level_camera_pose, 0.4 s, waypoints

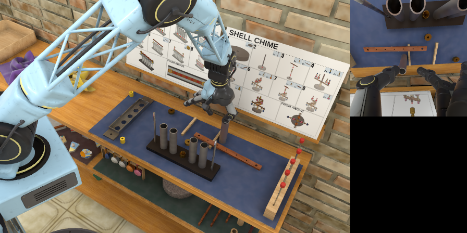R 174 900 936, 8 99 12, -79 -1 62, 43, tips 0 -34 176, 30 125 156, 0 32 178, -30 122 159. Camera 1078, 1 70 72, 100 -1 0
R544725484508599512421499562043t500500500i500500500m500500500r500500500

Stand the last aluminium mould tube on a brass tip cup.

R553727487507598516410499545043i500501500r500502498
